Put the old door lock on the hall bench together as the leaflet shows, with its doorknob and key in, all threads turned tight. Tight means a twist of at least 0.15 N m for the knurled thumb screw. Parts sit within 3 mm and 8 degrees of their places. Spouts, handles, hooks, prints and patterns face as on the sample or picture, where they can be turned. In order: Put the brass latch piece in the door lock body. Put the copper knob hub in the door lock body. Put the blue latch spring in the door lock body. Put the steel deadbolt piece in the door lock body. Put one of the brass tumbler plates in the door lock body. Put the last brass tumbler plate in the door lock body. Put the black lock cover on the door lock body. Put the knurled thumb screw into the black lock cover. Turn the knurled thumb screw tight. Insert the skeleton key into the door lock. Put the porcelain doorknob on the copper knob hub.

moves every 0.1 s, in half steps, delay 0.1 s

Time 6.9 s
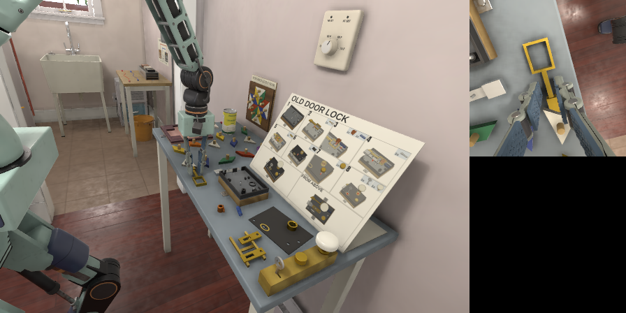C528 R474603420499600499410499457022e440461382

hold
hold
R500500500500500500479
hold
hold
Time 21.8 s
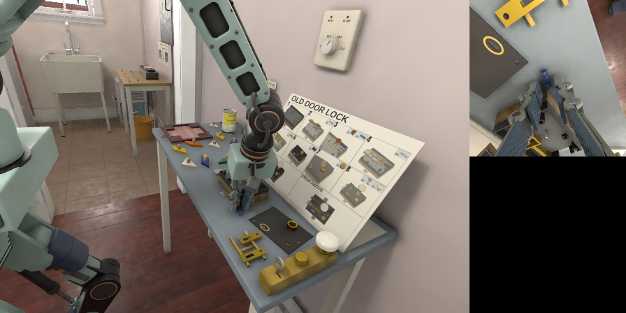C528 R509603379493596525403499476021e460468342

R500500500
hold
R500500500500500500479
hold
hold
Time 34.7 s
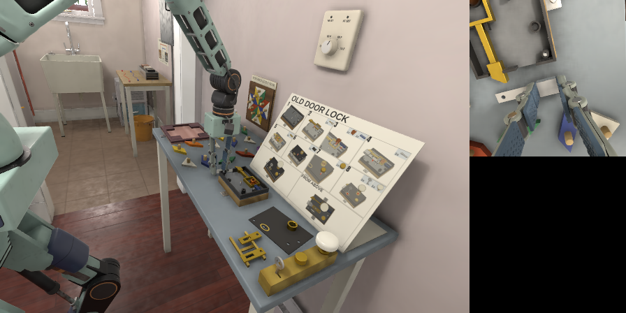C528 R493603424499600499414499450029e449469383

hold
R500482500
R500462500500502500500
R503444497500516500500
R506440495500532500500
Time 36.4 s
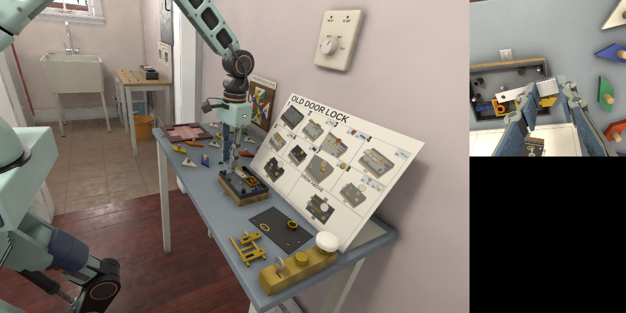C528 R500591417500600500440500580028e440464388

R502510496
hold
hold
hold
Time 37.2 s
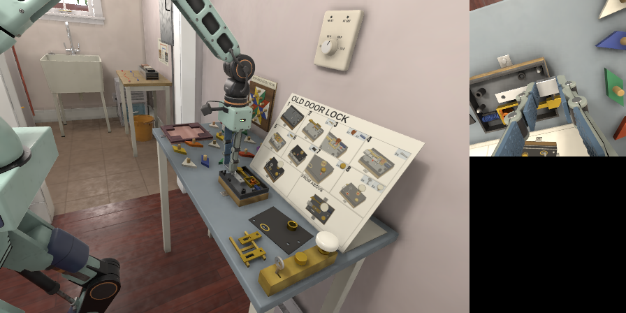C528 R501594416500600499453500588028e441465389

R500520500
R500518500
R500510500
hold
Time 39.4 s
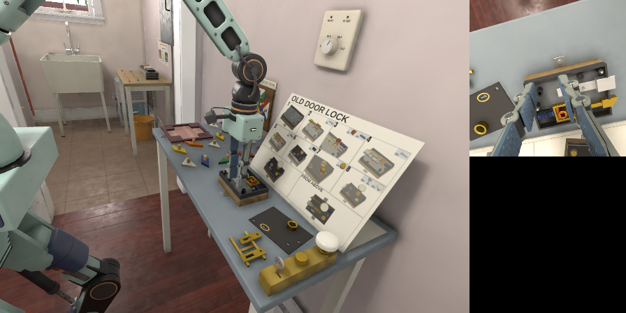C528 R506590393499600499451500587035e444460375

R519508403e517500464
R519510403500498500500
R518514405
R517516416497498500500
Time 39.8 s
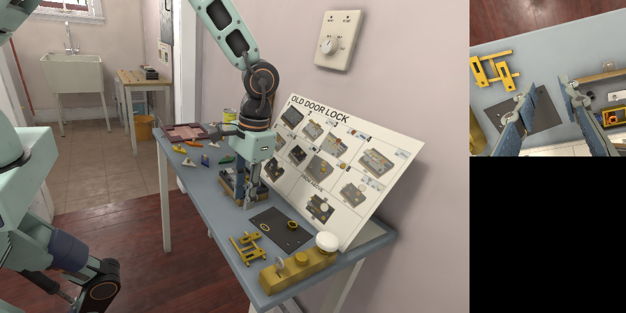C528 R510592372499600500450500586035e448460366

R513516433497498500500
R510514457
R507510475
R502506490
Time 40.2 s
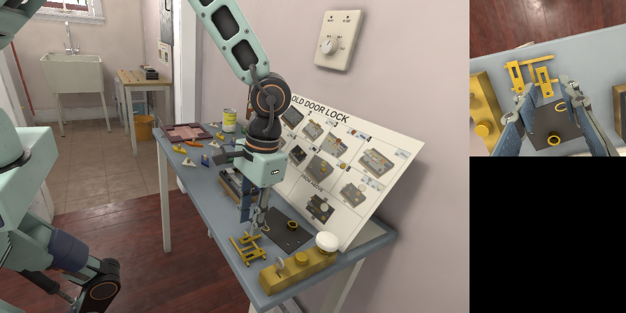C528 R513596354499600500448500586035e453462359

hold
hold
hold
R494514500500500500493
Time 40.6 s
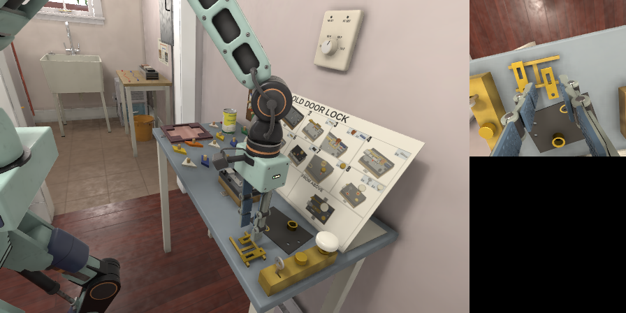C528 R514596353499600499448500586035e453462358

R490530498
R493534498502502499500
R494528500
hold
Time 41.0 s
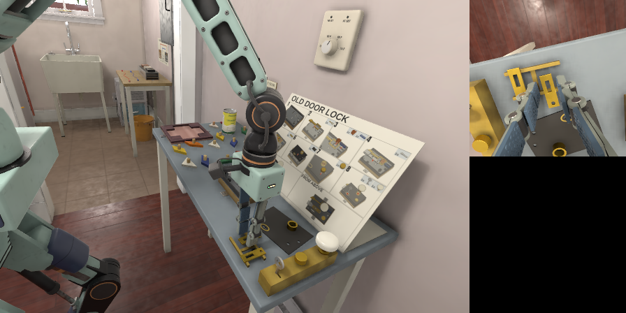C528 R512602352500600500449500586028e455464358

R500504500
hold
hold
R500502500500500500490
R500502500500500500490
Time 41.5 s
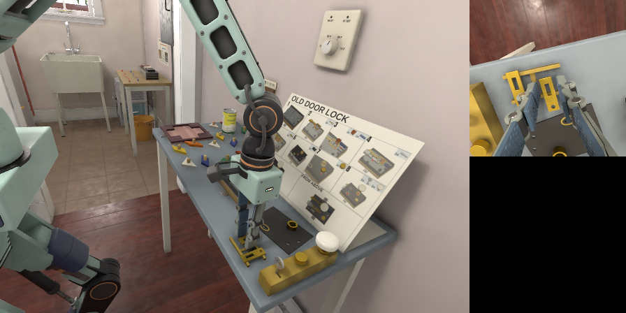C528 R512603352500600500449500586027e456465358

R500502500501500502474
hold
hold
hold
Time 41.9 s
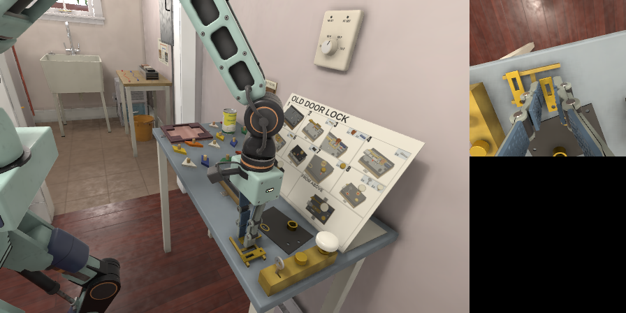C528 R512603352499600500449499586017e456465357

hold
hold
R500482506498504501500
R499466514498510501500
R496462538500530500500
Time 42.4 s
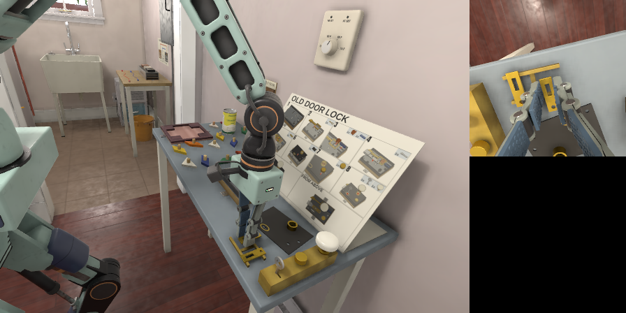C528 R512602353499600500450500587017e455464358

R493470562500552500500
R489472587500570500500
R487474604500582500500
R487480610500588500500
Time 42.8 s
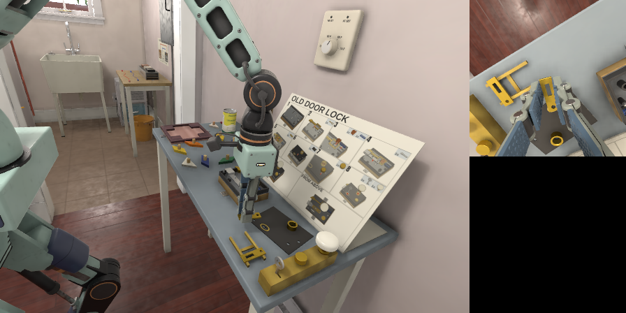C528 R511595362499600500477500597017e449461367

R487490610500592500500
R486498611500592500500e466524588
R487502610500590500500e467530584
R488502601500582500500
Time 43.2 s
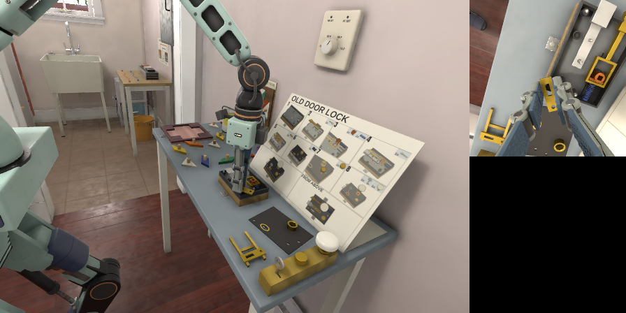C528 R508592386500600499542501591017e441464386

R489504581500568500500
R494510553502546499500
R495514528500524500500
R501510510500510500500
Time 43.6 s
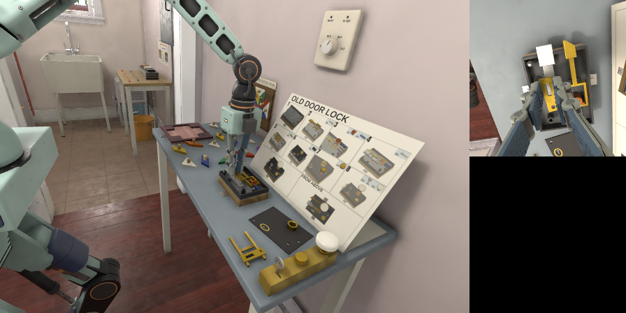C528 R506592407499600499584501554017e436470398

hold
hold
hold
hold
R502500499
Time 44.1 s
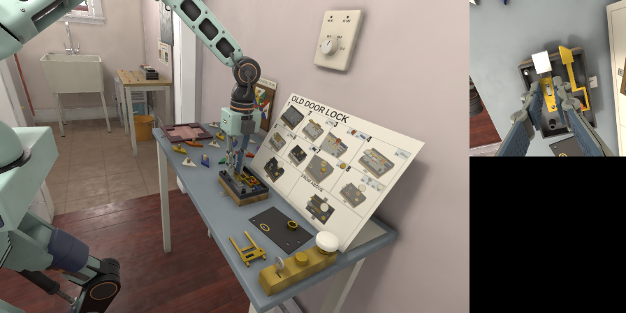C528 R506594409499600499588501548017e436471400

R503500497502500499500
R502506496
R500514497
R500518500
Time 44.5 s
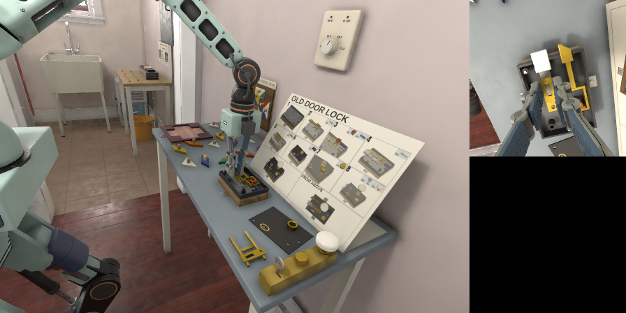C528 R506595408500600499588500548017e437471399

R500514500
R500508500
hold
hold
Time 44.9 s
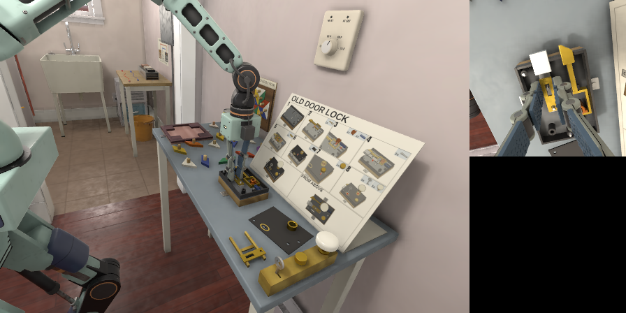C528 R506598408500600499588500548017e438472400

R500502500501500502510
R500502500501500502507
hold
hold
hold
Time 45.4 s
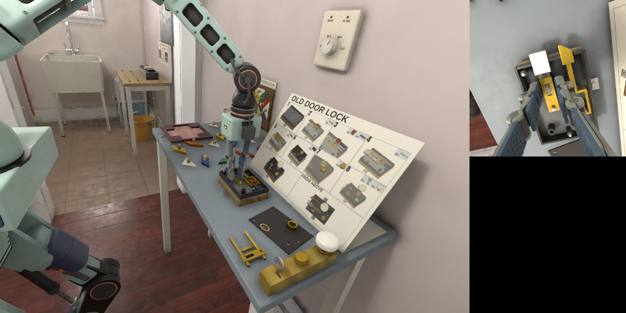C528 R506598408499600500588501548024e438472399

hold
R498484501
R499466498500498500500
R502460487499490498500
R503468470500482500500
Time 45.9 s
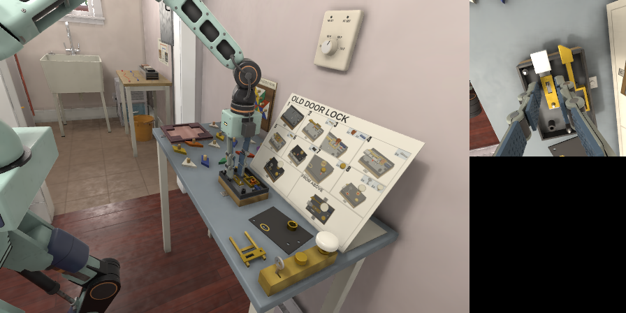C528 R506594408500600500588500548024e437470398

R509482447500466500500
R514496424500452500500
R513502409500442500500
R514504400500436500500
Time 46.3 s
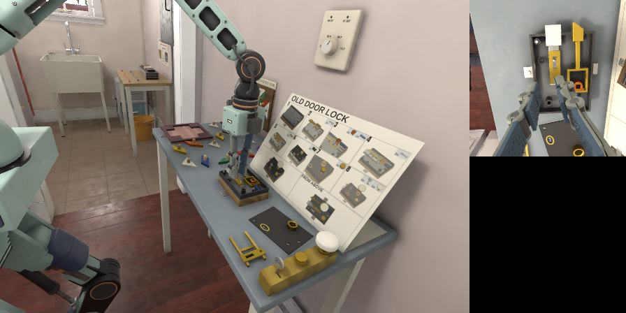C528 R508590397500600500573500568024e438465391

R514502397500432500500
R515504399498432501500
R514508400497434500500
R514512400499434498500
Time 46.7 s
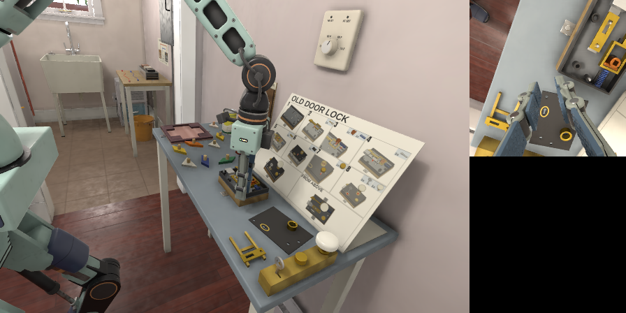C528 R510591375499600500531500595024e445461376

R515514399500434500500e528502438
R515514399500436500500
R512512410500440500500
R511510424500450500500
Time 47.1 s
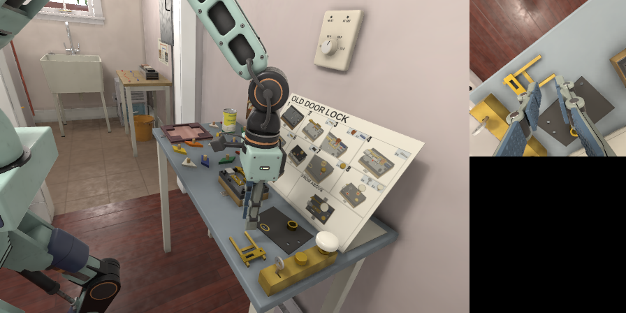C528 R513594353500600500482500598024e451461362

R508510451497466500500
R505510475497482500500
R502506490499492498500
hold
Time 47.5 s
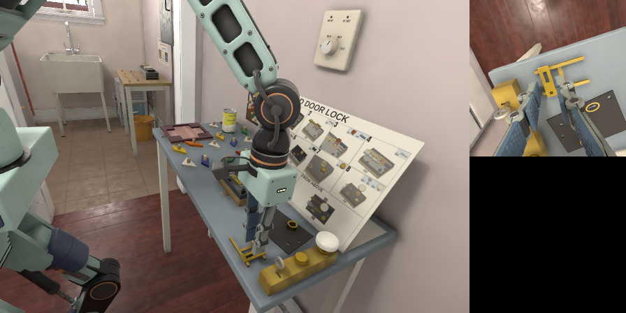C528 R515596342499600499456500590024e454463354

hold
R498500501
R497504500500500500504
R493516498501498502500
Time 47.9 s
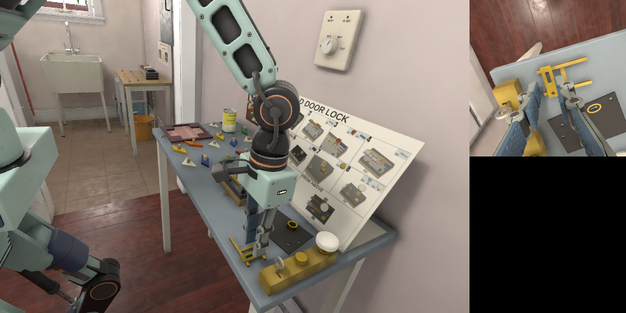C528 R515596341500600499455501589024e454463353

R490528498501496502500
R492532499501496502500
R496528501
R499516498
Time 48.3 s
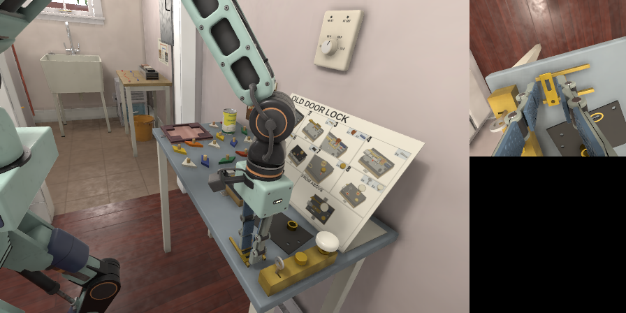C528 R513601341499600500453499588028e456465352

hold
R500502500
hold
R500502500500500500472
hold
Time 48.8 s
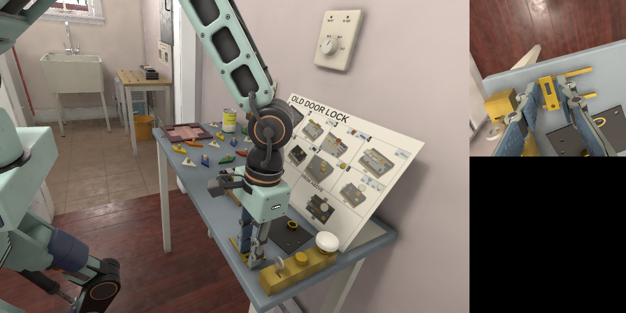C528 R513603341499600500453499588028e457466352

hold
hold
hold
hold
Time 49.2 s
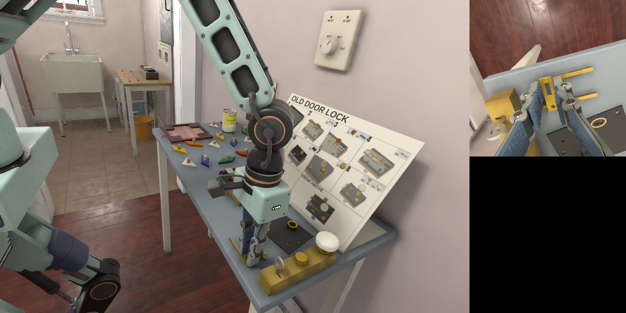C528 R513603340499600500453499588017e457466352

hold
hold
hold
R498482504500502500500
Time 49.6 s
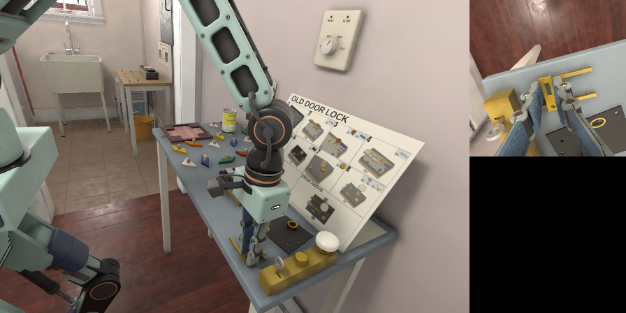C528 R513603341499600500453499588017e457466352

R498466513500508500500
R495466537500524500500
R493476565498542501500
R491480587498556501500
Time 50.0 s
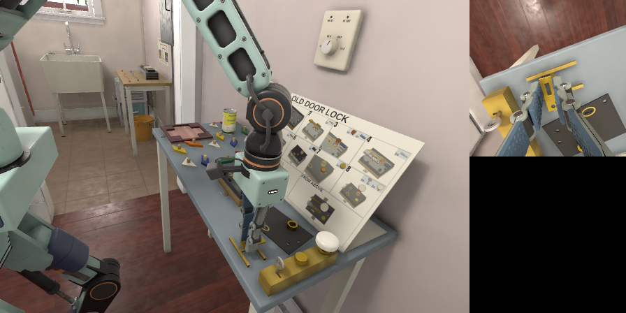C528 R512597346499600500465499594017e454463355

R489480603500566500500
R487480607500572500500
R489482608500572500500
R489488608500572500500
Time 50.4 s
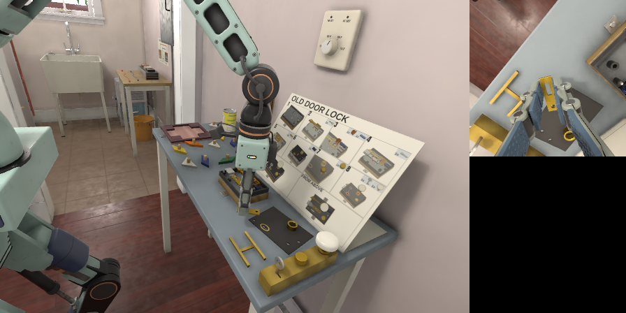C528 R510593369499600500515501599017e448461370

R487496607500574500500e468516576
R487500610503574500500e468522576
R487502610502572499500e468524570
R489502597500564500500e473524561
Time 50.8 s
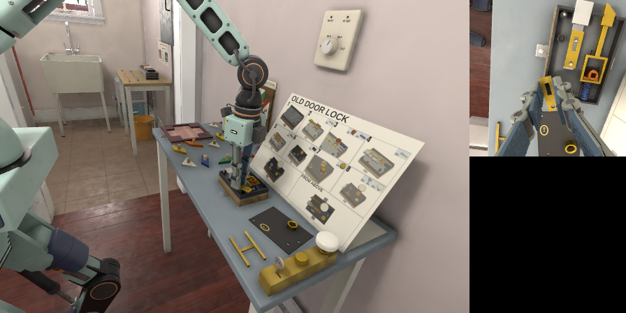C528 R507592393499600500565500576017e441465387

R490504580500554500500
R494510553503538500500
R497514527502520499500
R501510507
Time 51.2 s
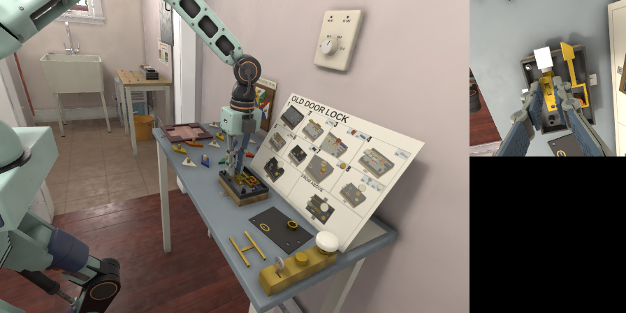C528 R506593408500600500587500549017e436470398

hold
hold
R500498500
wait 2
R502500499
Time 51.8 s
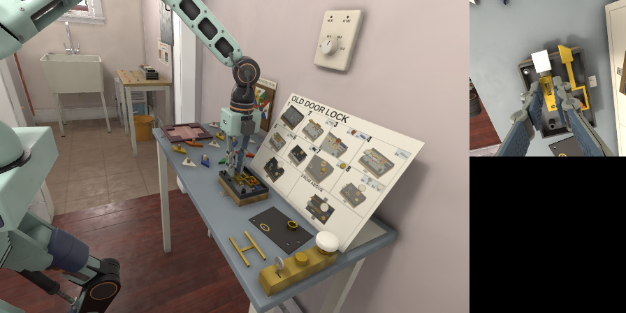C528 R506594408500600500588500548017e436470399

R503502497
R503506497
R500510500
R500512500
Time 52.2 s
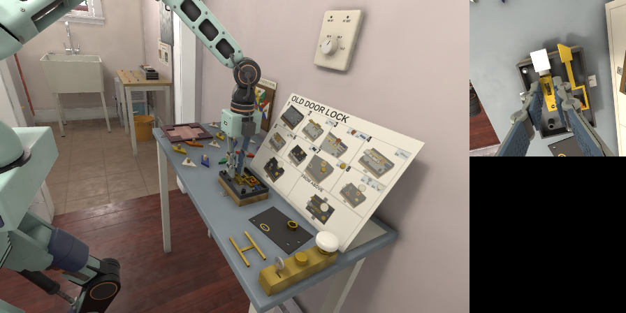C528 R506595408500600500588500548017e437471399

R500512500
hold
R500502500
hold
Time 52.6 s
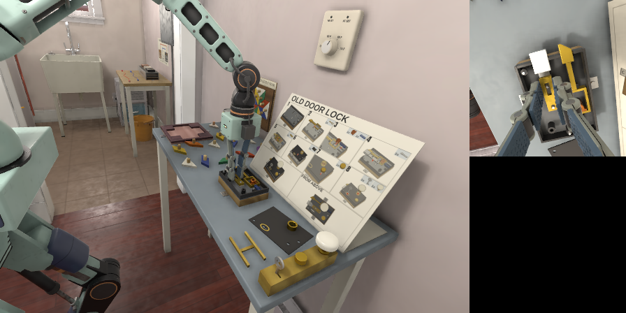C528 R506597408500600500588500548017e437472399

hold
R500500500501502502510
R500500500501502502507
R500500500500500500500
hold
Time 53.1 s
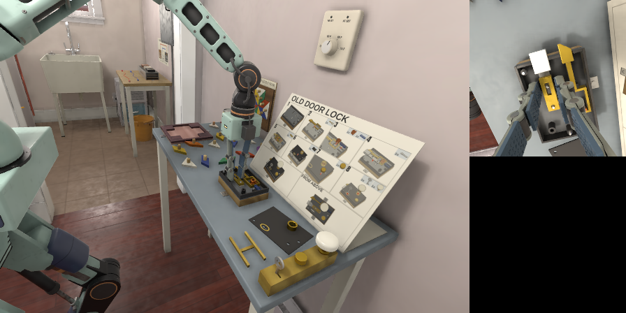C528 R506597408500600501588500547024e438472399

hold
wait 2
R500482500
R502466499500498500500
R506464492500484500500
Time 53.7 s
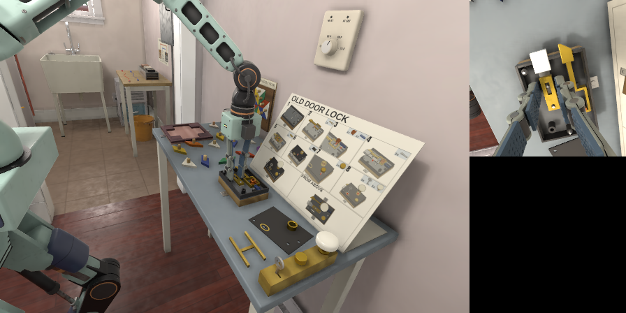C528 R506595408500600500588500547024e437471399

R514472482498468501500
R526486472500448500500
R532498464500432500500
R537504457500422500500
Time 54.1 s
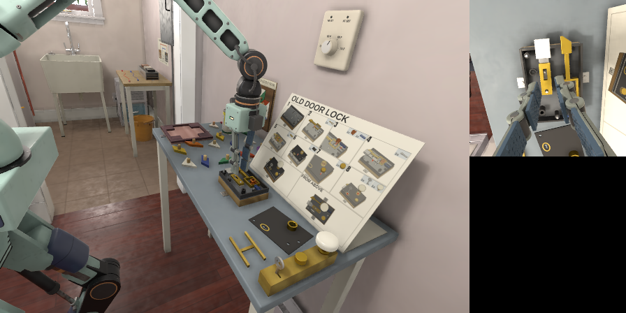C528 R509589404500600500574500567024e439468394

R540504457500416500500
R541504456499414498500
R540506454499414498500
R538504456500416500500
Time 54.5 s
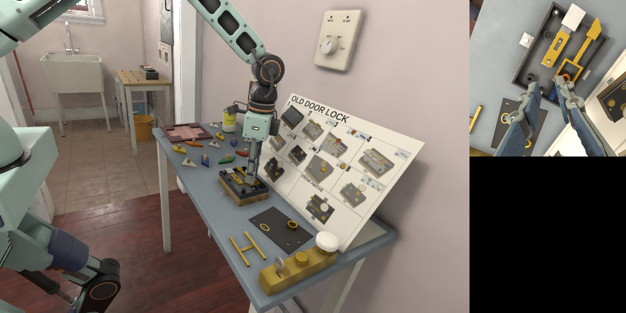C528 R518590395499600500521501598024e447469385

R540502454500416500500e533510458
R541500456500416500500e530510461
R541502456500414500500e531512457
R538504456500414500500
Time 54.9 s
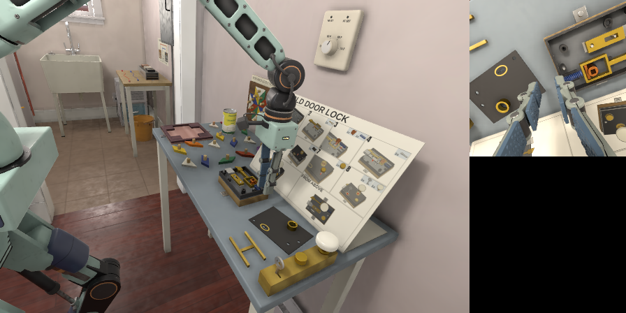C528 R526591385499600499458500591024e455471375

R538506456500414500500
R540508454502414499500
R538510456500418497500
R537508460499424498500
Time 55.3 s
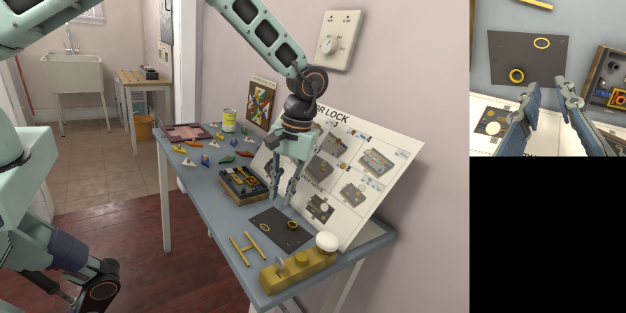C528 R534592377499600500415499553024e462475365

R529508466500434500500
R520508477500456500500
R512508487499476498500
R505506496499490498500
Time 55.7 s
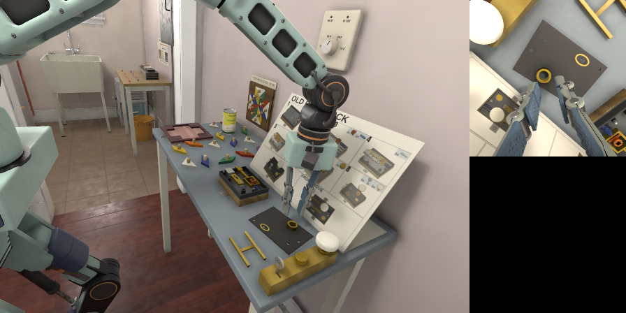C528 R541594368499600500400499500024e467480357

hold
R500500500
hold
R500502500500500500514
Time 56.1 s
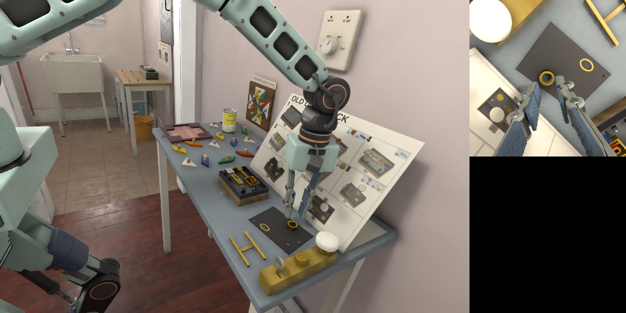C528 R542595367499600499400499495024e467480357

R500508497
R499516496
R500524494501500502500
R500528497
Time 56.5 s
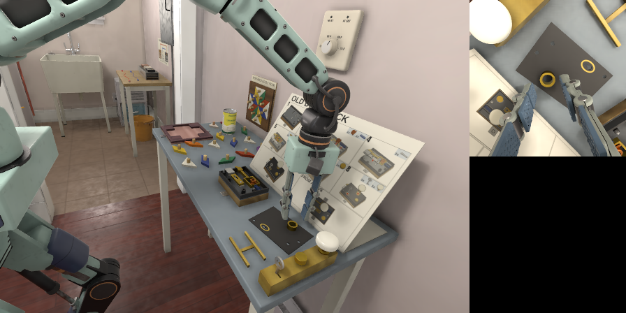C528 R542597367500600499400500495038e468481356

R500530497
R500528500
R502518499
hold
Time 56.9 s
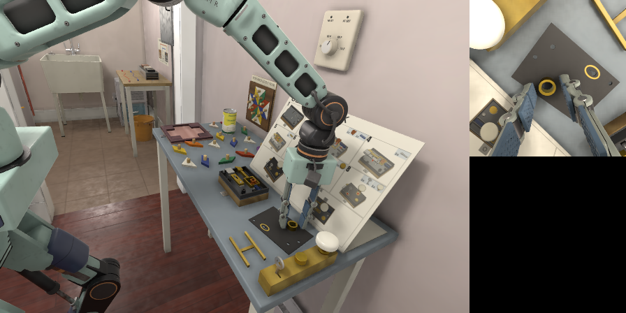C528 R542603366499600500400499495038e470485356

hold
hold
R500500500502498499462
hold
